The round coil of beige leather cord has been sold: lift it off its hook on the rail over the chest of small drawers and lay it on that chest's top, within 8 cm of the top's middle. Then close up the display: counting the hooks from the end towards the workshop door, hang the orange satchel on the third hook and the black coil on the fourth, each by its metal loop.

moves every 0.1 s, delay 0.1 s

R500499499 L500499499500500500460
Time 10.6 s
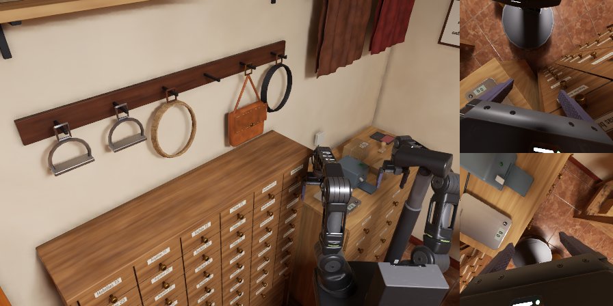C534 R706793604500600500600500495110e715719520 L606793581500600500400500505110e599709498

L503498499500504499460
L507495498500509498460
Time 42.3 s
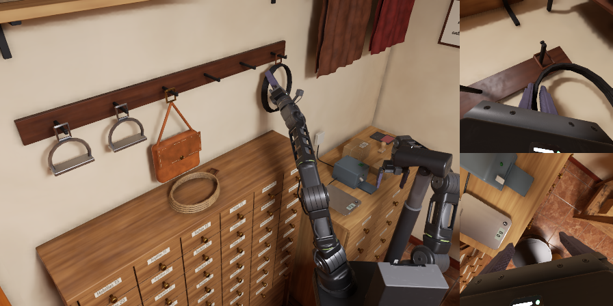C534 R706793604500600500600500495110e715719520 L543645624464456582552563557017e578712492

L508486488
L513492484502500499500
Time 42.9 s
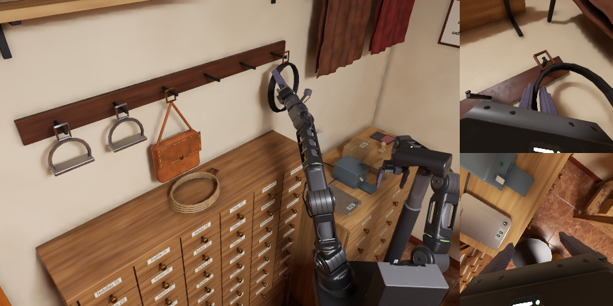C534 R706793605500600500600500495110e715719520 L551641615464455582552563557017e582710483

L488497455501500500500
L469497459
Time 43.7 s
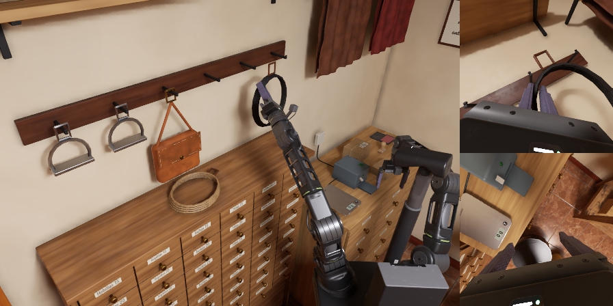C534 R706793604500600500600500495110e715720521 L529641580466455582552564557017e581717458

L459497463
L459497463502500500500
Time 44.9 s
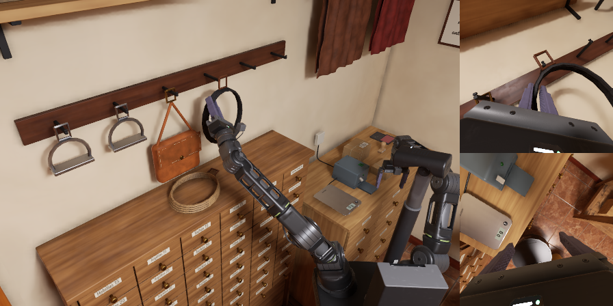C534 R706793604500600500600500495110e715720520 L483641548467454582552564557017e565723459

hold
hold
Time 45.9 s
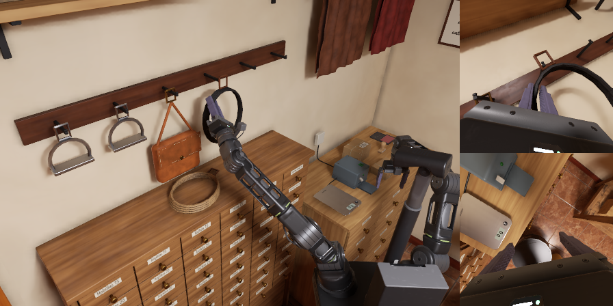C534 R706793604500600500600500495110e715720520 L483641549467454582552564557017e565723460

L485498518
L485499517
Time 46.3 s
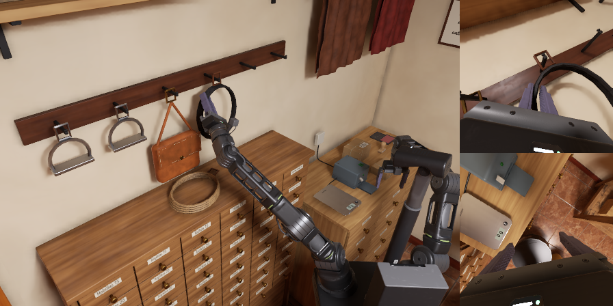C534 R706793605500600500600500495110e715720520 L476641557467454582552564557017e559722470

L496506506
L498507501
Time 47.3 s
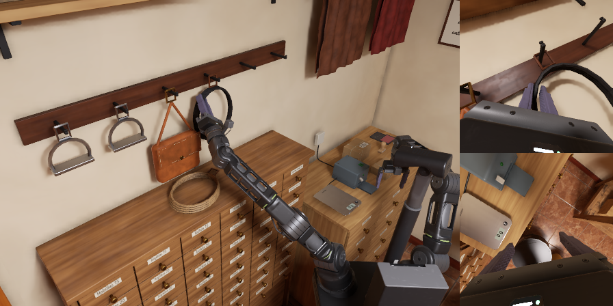C534 R706793604500600500600500495110e715720520 L473645561467454582552564557017e557724472

hold
L501499498
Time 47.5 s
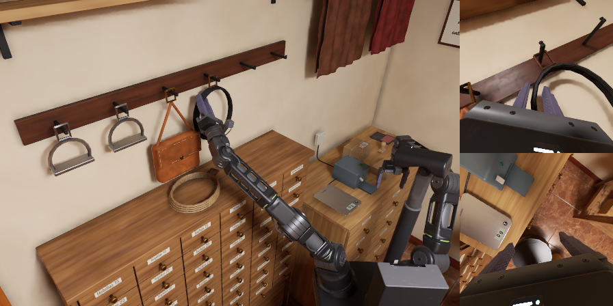C534 R706793604500600500600500495110e715720520 L473645561467454582552564557039e557724471

hold
hold
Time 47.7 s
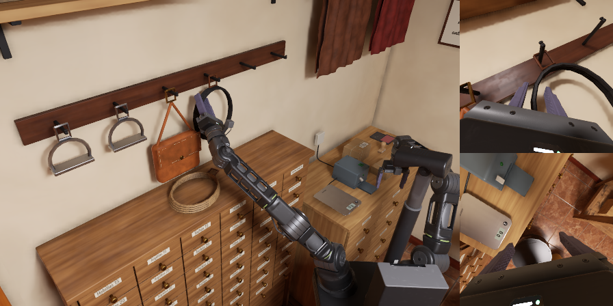C534 R706793604500600500600500495110e715720520 L473645561467454582552564557040e557724471

L504503492
L508510480
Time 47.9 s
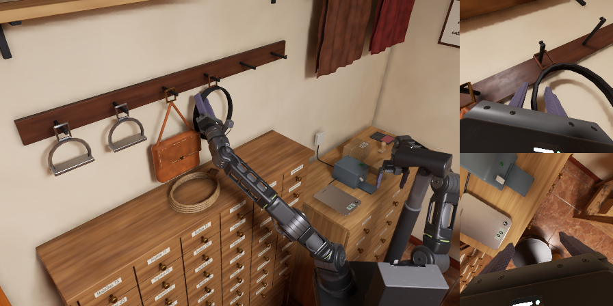C534 R706793604500600500600500495110e715720520 L473645561467454582552564557040e557724471

L513514468e508511458
L518516461e512514453
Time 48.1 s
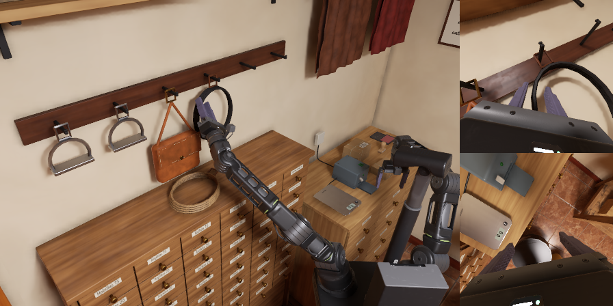C534 R706793605500600500600500495110e715720521 L475648556467454582552564557040e558725465

L521517458e517515454
L523517459e520515457
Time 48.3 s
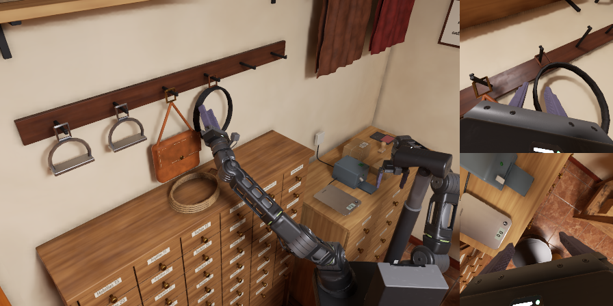C534 R706793604500600500600500495110e715720521 L479652547466454582552564557040e561728455

L521515463e520514465
L517512470e517511474
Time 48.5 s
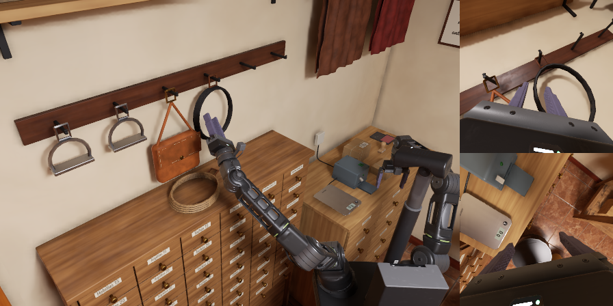C534 R706793604500600500600500495110e715720521 L484656538467453582552564557040e565732445

L511508481
L505503492
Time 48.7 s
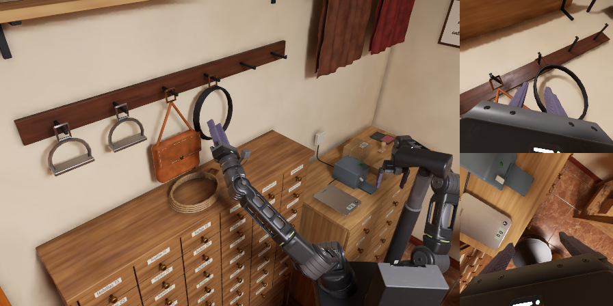C534 R706793604500600500600500495110e715720521 L487658532467454582552564557040e569734439

hold
hold
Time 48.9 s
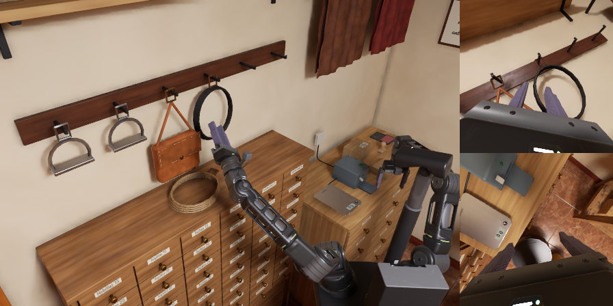C534 R706793604500600500600500495110e715720521 L487659531467454582552564557040e571735437

hold
hold
hold
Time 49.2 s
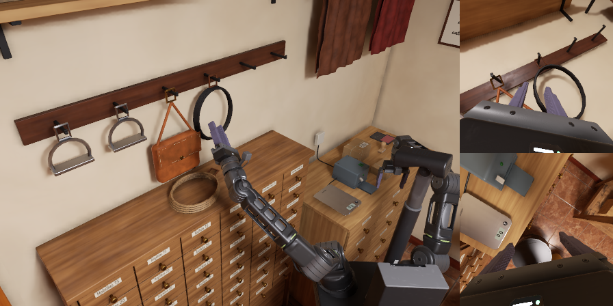C534 R706793604500600500600500495110e715720520 L487659532467454582552564557040e570735437

L500500500
hold
hold
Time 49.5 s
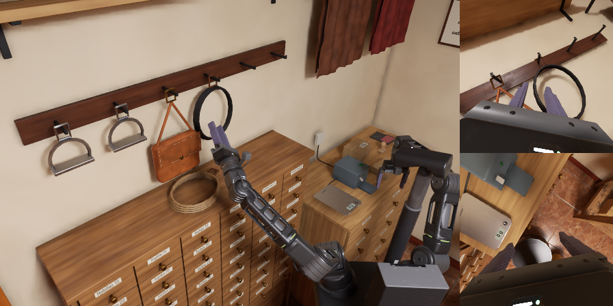C534 R706793604500600500600500495110e715720520 L487659532467454582552564557040e570735437

hold
hold
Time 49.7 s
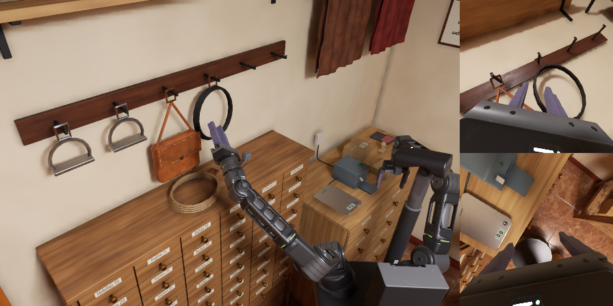C534 R706793604500600500600500495110e715720520 L487659532467454582552564557040e570735437

hold
hold
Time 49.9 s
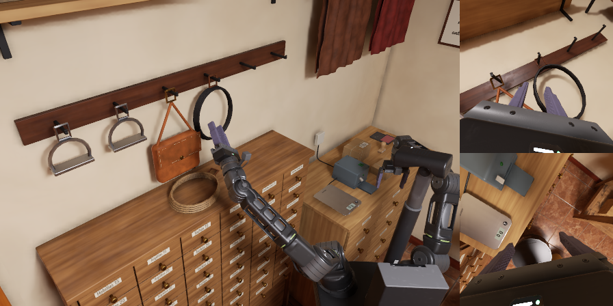C534 R706793604500600500600500495110e715720520 L487659532467454582552564557040e570735437

hold
hold
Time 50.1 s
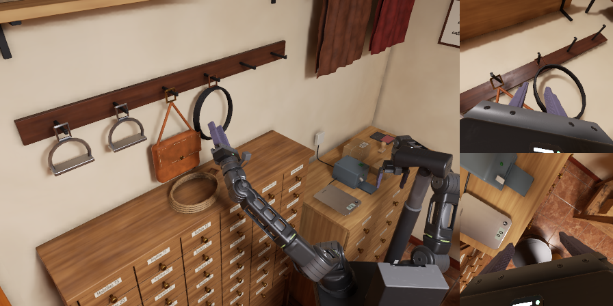C534 R706793604500600500600500495110e715720520 L487659532467454582552564557040e570735437

hold
hold
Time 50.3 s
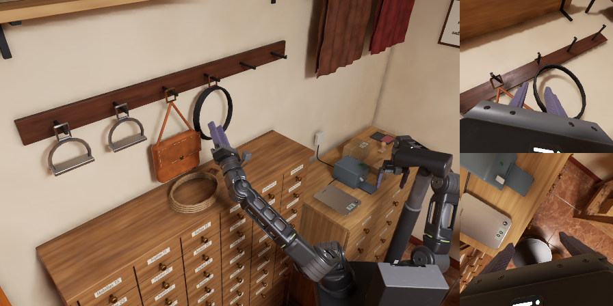C534 R706793604500600500600500495110e715720520 L487659532467454582552564557040e570735437

done
